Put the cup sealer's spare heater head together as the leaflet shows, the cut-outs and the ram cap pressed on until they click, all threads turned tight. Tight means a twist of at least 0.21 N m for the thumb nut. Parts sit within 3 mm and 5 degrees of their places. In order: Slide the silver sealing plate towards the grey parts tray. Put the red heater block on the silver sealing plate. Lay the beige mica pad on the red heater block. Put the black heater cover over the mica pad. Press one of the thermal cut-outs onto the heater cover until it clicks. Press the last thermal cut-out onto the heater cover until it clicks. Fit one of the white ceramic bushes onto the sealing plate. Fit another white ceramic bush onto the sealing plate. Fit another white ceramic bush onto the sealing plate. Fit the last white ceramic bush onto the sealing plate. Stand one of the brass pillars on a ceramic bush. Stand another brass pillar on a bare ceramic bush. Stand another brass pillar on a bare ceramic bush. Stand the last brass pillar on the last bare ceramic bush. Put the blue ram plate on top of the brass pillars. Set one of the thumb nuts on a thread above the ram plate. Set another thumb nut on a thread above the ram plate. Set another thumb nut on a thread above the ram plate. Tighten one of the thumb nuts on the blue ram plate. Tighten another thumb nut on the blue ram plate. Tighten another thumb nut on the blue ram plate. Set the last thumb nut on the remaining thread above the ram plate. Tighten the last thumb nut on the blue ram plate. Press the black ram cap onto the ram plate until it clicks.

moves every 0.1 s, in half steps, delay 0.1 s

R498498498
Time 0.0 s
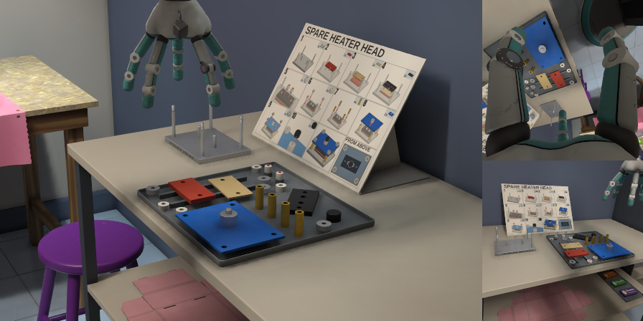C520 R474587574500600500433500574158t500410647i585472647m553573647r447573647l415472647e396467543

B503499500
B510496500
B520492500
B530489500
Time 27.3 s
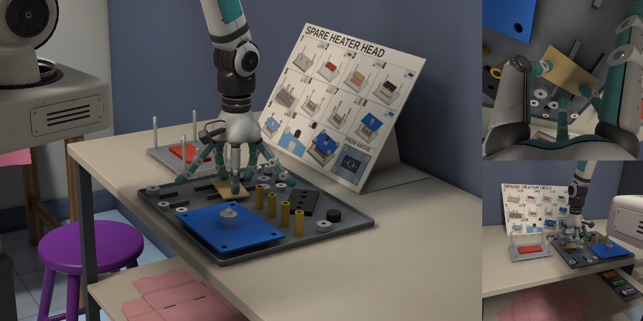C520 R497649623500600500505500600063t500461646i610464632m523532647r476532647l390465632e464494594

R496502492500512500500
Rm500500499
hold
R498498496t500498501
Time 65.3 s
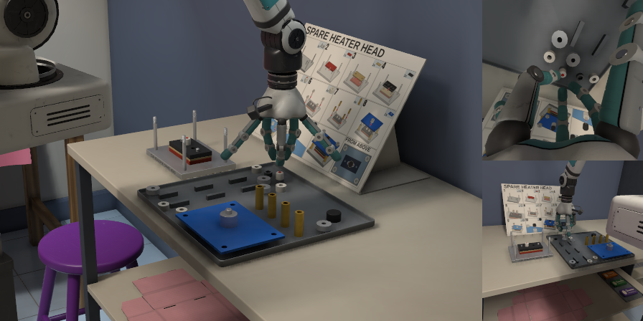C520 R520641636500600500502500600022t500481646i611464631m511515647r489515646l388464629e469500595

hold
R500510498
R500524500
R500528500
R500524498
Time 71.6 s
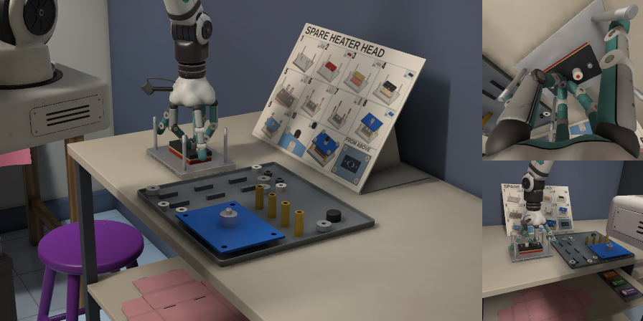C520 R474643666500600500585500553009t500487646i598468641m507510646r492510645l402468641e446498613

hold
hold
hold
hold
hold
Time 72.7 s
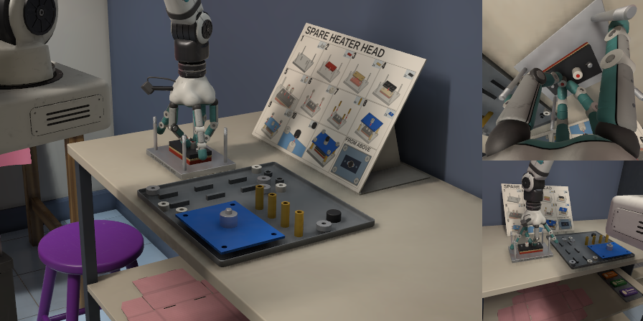C520 R474643666500600500585500553013t500485646i598468642m508512647r491511646l401468641e446498613

R500498496i499500501m501501499l500500501
Rt500496499i500500501m503504499r497504499l500499500
R500494498t500493500i507497495m505506500r496506500l493498495
R500474498t500494501i511496492m504505501l494498496
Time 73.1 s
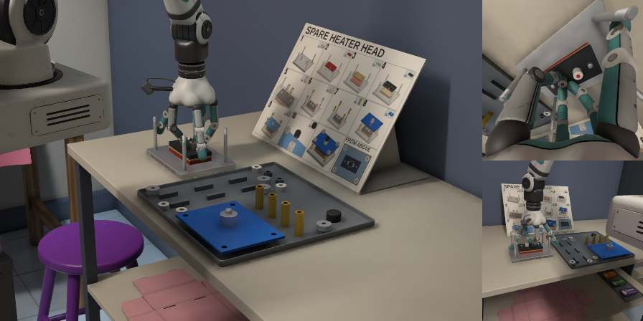C520 R474643666500600500585500553018t500483645i598468641m510514646r490513645l402468641e446498613

R502452494i508497494r498503501l490497492
R515432483500494500500l492497493
R532426468500484500500i504499496l494498495
R555444449500474500500i505499496l495498495
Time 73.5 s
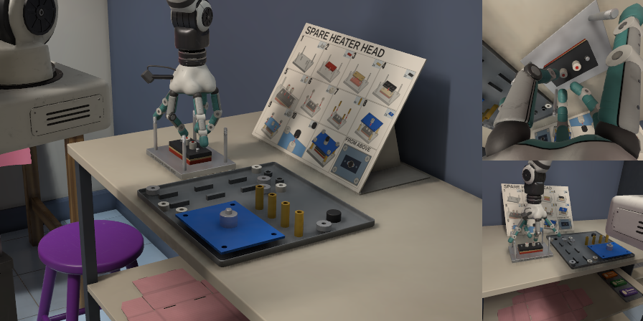C520 R476632664500600500583500556028t500478646i607465635m513518647r487517646l391465633e445489606

R572470432500466500500i506498495
R582492427500462500500
R582506425500462500500
R580518425498462500500i501500499l497500498
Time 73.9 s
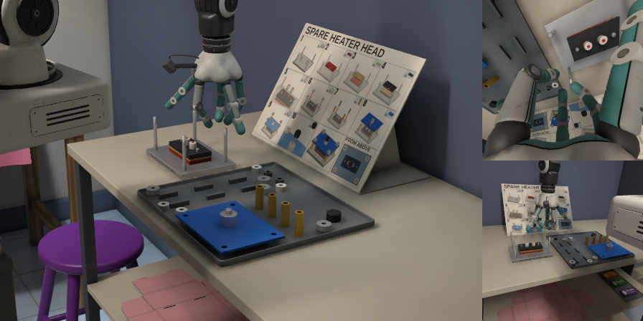C520 R492627651500600501566500575028t500478647i612463630m513518647r487517646l391464632e452487597

R578526425498462498500
R578532427500464498500l496499496
R576536431500466500500l498499498
R566540438500468500500
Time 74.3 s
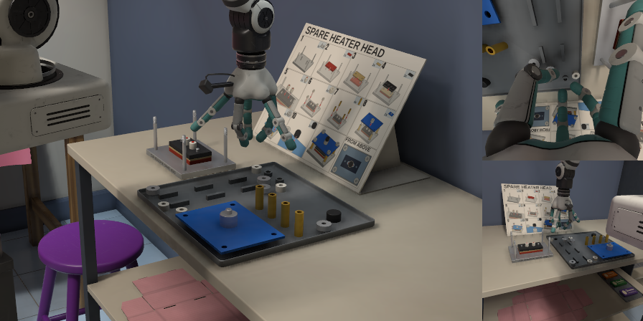C520 R509633636500600500543500590028t500478647i611464631m513518647r487517646l388464630e463492593

R555542447500472498500
R538536464500482498500
R523528477500490498500
R509514489
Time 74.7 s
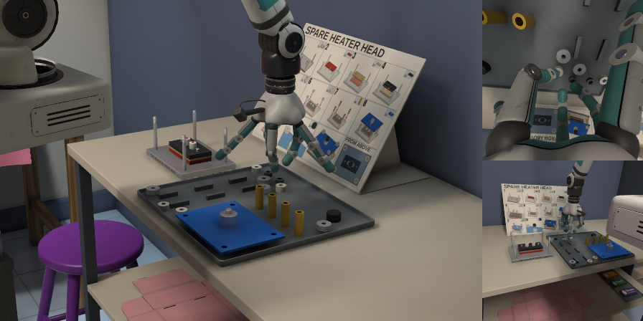C520 R520642627499600500527500596028t500478647i611464631m513518647r487517646l387463629e471498591

R502504496
hold
hold
hold
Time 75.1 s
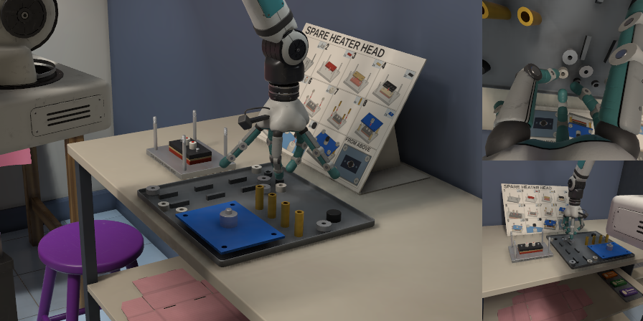C520 R521643626500600500526500597028t500478647i611464631m513518647r487517646l387463629e471498591

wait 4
R498498498
hold
hold
hold
R498512498
R498524498
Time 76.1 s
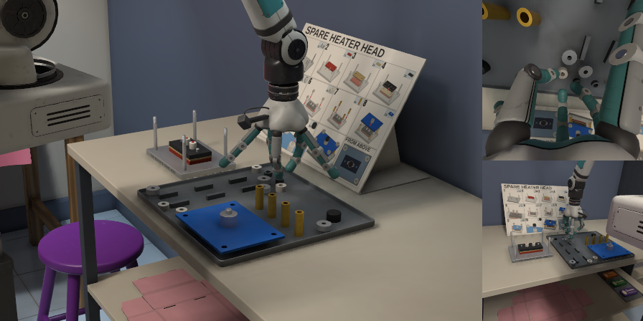C520 R520644626500600500526500596028t500478647i611464631m513518647r487517646l387463629e472499591

R500528500
R500524500
R500522498
R500518498
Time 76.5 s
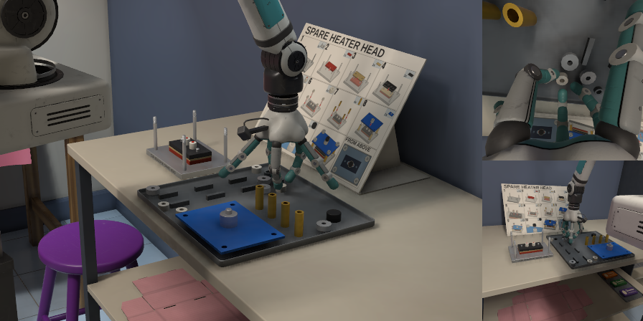C520 R520650626500600500526500596028t500478647i611464631m513518647r487517646l387463629e474503593

hold
hold
R498498498
hold
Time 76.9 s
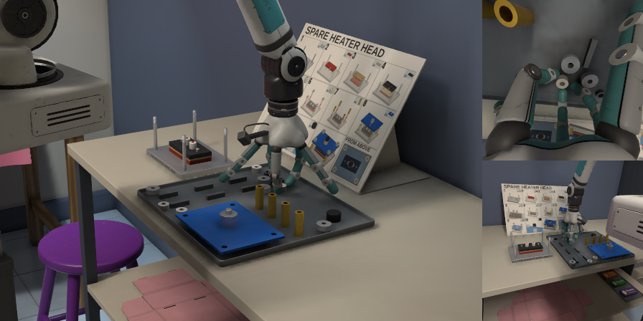C520 R520651626500600500526500596028t500478647i611464631m513518647r487517646l387463629e474504593

Rt500502500m499499500
Rt500505500m497496500r502497500
Rr504494501
Rt500505500m497496500r502497500
Rt500505500m497496500r503496500
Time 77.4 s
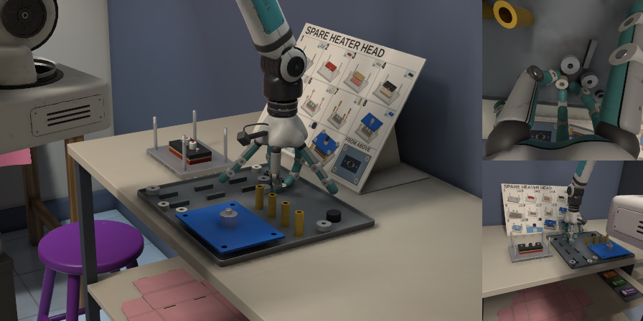C520 R520652626500600500526500596021t500482647i611464631m511515647r489515647l387463629e474504593

Rt500501499m499499499r501498499
Rt500504497i501500499m497497497r503495497l501500501
Rt500508495i498501502m496494495r505493495l504501504
R500498498t500510494i494502505m495493495r506492495l507502506
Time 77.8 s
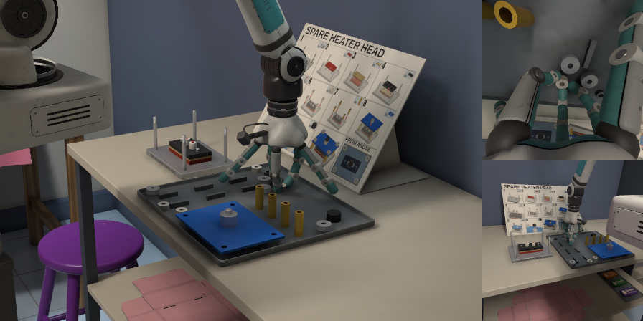C520 R520652626500600500526500596018t500483646i611464631m510514646r490513647l388463630e474504593

R500490498t500510495i493502506m496494497r506493496l507502506
R498478500i493502506l506502505
R494462504i494502505l506502505
R487448515498504500500m495493496l506502505
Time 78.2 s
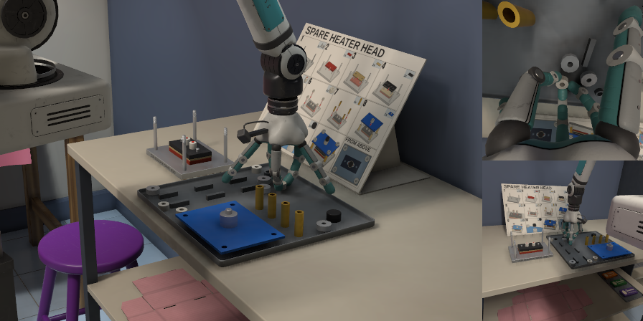C520 R520649627500600500526499596017t500484646i603467637m510513646r490514647l395466636e472501592

R474436534498508500500
R461432552500512500500
R452438567500514500500
R444446577500516502500
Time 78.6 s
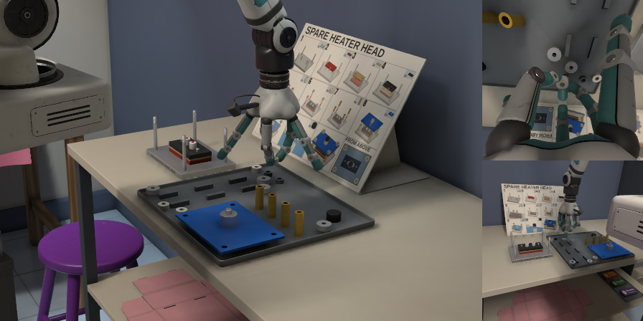C520 R514635635501600500533500594017t500484646i599468641m510513646r490514647l400467640e463493594

R441456582500518502500
R441460584502518500500
R439466584502518500500
R437470586500520502500
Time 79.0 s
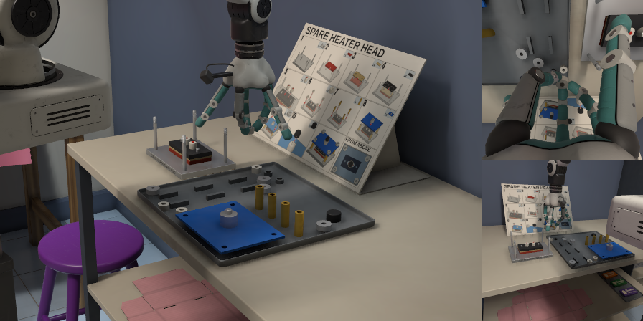C520 R501626653501600500545500589017t500484646i599468641m510513646r490514647l400467640e454490600

R437476586500520502500
R439480586502520500500
R439484586502520500500
R437488586502518502500
